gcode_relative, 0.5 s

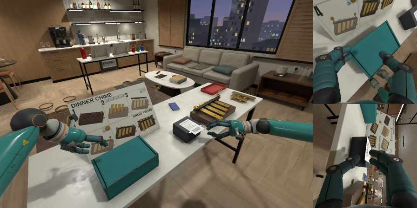R 506 -387 883, 68 69 -24, 17 17 97, 21, tips 0 -20 145, 12 18 147, -12 18 147. L 631 138 968, 22 -50 -84, -56 -77 32, 65, tips 0 43 146, 12 -40 146, -12 -39 147. Base. Camera 163 134 1366, 75 -45 -49, -53 -85 -4

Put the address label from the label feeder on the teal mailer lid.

T1 G91 G1 X29.3 Y31.5 Z-2.9 A0.1 B-0.1 C0.5 S21.9
T2 G91 G1 X0.0 Y0.0 Z0.0 A0.0 B0.0 C0.0 S47.5
T2 M100 (thumb) 0.0 -7.0 0.0
T2 M100 (index) 0.0 7.2 0.0
T2 M100 (middle) 0.0 7.2 0.1
